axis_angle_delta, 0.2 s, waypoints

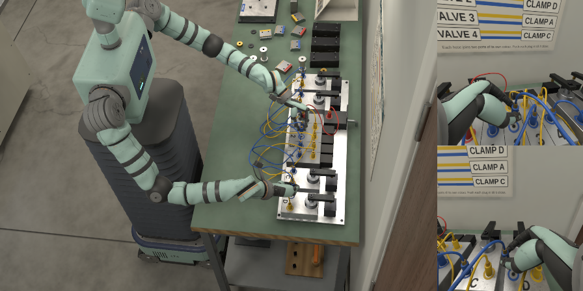R 587 -224 103, 22 67 -71, 95 -31 0, 2, tips 12 30 104, 14 51 105, 5 37 53. L 601 23 102, 12 -70 -71, -99 -17 0, 3, tips 13 -28 104, 14 -49 106, 6 -38 53. Base. Camera 687 -1132 1615, -20 56 -80, 98 16 -13

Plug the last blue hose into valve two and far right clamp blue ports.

right position: -0.2 -1.3 -1.0; rotation: 0.71 -0.31 -0.64 0.4; gripper: 0.0; thumb: 0.2 1.0 -0.3; index: 0.1 -1.0 -0.3; middle: 0.0 0.0 0.0
left position: 0.0 0.0 -1.0; rotation: -0.17 -0.59 0.79 0.2; gripper: 0.0; thumb: 0.2 -0.7 -0.2; index: 0.1 0.7 -0.2; middle: 0.0 0.0 0.0
